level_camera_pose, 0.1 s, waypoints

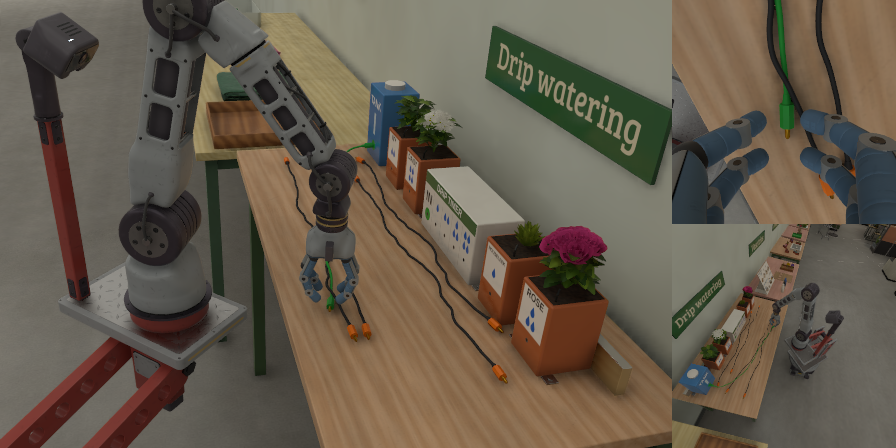R 12 730 1086, 0 100 4, 100 0 -7, 27, tips 18 -22 147, 18 22 146, -18 22 147, -18 -22 147. Base. Camera 777, 2 47 88, 100 -4 0
R503683521500600504600500493027t500500500i500500500m500500500r500500500 B500500500

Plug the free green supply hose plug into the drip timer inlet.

R502686515500600503600500493028 B500500499
